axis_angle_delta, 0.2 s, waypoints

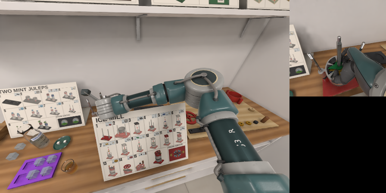R 519 255 173, 14 57 -81, 97 -23 0, 22, tips 16 21 106, 17 73 108, 6 43 71, -10 40 61, -21 40 55. Base. Head 3 37. Camera 137 6 570, 79 4 -61, 5 -100 0

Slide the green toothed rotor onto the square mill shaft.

position: 0.2 -0.2 -0.1; rotation: -0.68 0.73 0.00 0.4; gripper: 2.3; thumb: 0.0 0.0 0.0; index: 0.0 -0.1 0.0; middle: 0.0 0.2 0.7; ring: 0.0 0.0 0.3; little: 0.0 0.0 0.1
base: 0.0 0.0 0.0
head: -0.1 0.0
